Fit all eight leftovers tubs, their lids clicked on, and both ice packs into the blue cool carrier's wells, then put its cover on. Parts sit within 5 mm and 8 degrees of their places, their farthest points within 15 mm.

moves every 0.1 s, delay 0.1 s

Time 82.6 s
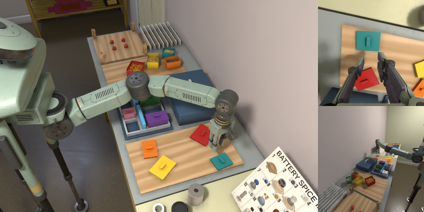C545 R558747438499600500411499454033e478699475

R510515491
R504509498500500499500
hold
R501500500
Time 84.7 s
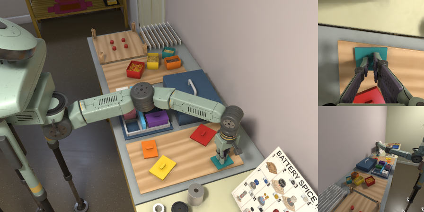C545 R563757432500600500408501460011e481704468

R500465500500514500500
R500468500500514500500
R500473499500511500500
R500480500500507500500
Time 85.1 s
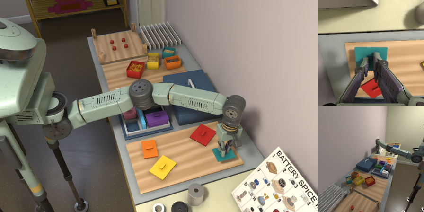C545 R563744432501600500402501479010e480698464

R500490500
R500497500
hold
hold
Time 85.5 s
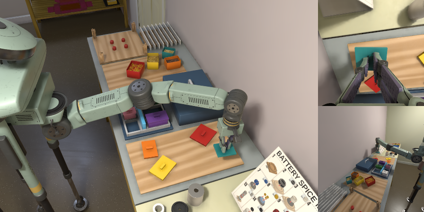C545 R563740432501600500402501483010e480697463

B500501500
B499505500
B499510500
B499516500
B500522500
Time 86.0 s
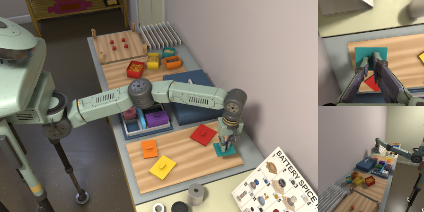C545 R563740435501600500402501483010e479697467

B500527500
B500531500
B499535500
B499540500
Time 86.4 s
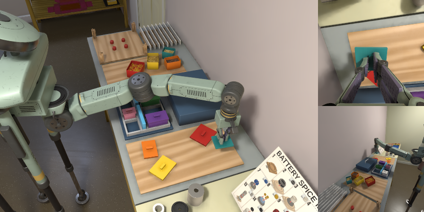C545 R563740446501600500402501483010e479697479

B499543500
B499543500
B499544500
B499545499
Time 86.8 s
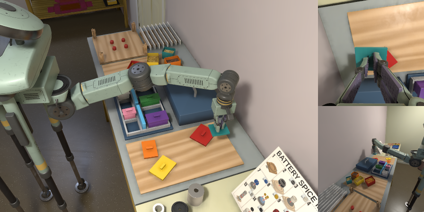C545 R561740463501600500402501483010e478697497

B499545500
B498544500
B498543500
B499540500
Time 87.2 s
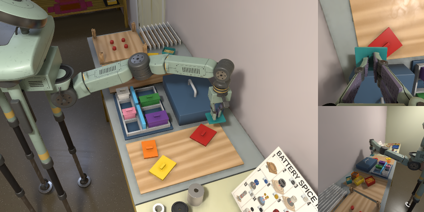C545 R560740481501600500402501483010e476697515

B500537500
B500533500
B499528500
B499523500
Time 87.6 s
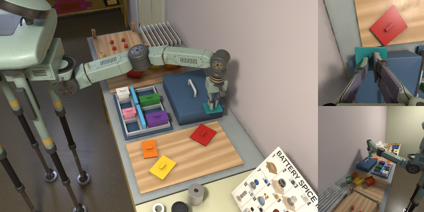C545 R559740496501600500402501483010e476697529

B499517500
B500512500
hold
hold
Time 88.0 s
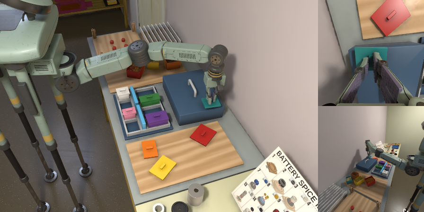C545 R559740503501600500402501483010e475697534

hold
hold
hold
hold
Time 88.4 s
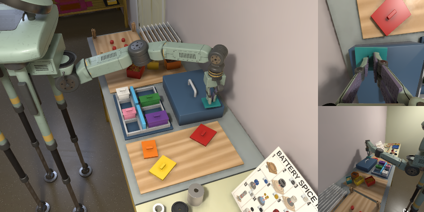C545 R559740502501600500402501483010e475697534

hold
R500493501
R499485503
R496476509500501500500
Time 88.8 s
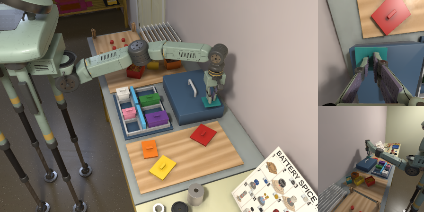C545 R559738503501600500402501483010e475696534

R493472518500502500500
R488475533500503500500
R484482543500504500500
R481491552500506500500
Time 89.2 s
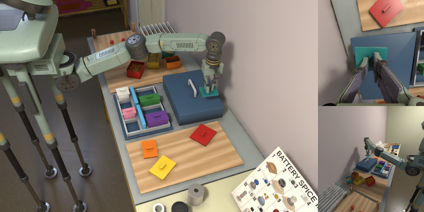C545 R554728515501600500401501487010e471690543

R480497555500507501500
R480502555500508501500
R479504556500508501500
R479505556500507501500
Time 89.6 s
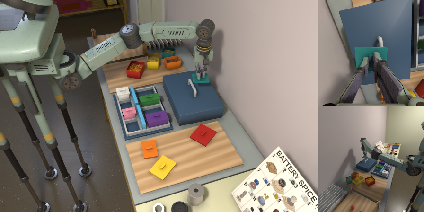C545 R546728537501600500400501498010e462690563

R480505556500507501500
R480505555500507500500
R479504556500507500500
R479504555500507500500
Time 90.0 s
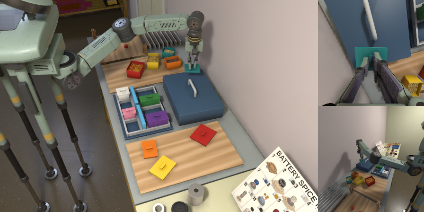C545 R538730560501600500400501507010e451691578

R480504555500508501500
R480505557501508501500
R480504557501507500500
R479505556500507500500
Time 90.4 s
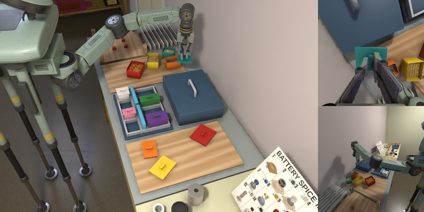C545 R531731580500600500401500517010e444692585

R479505556500507500500
R480507555500507500500
R480507555501507500500
R480509554501507500500
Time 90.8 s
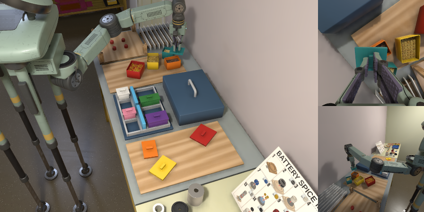C545 R521734607501600500404501528010e434695593

R481511551501506500500
R484514545501504500500
R487516536
R491516524500501500500
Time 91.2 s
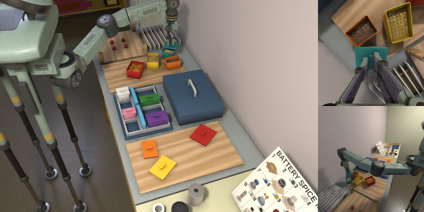C545 R515739625501600500406501534010e431698596

R495513513
R499508504
hold
hold
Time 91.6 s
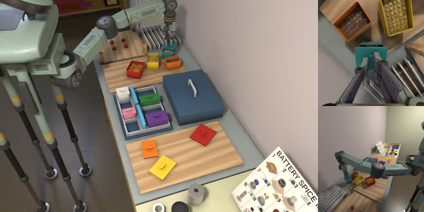C545 R513743628501600500406501535010e430700597

hold
hold
R499506497
R497512495501499500500
R497515496
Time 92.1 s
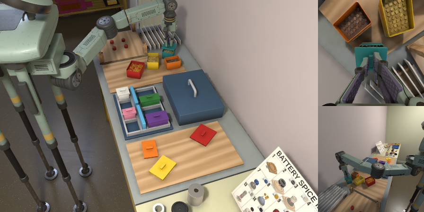C545 R513745627501600501406501534010e428701598

R499513499
R500512500
R500511500
R500510500
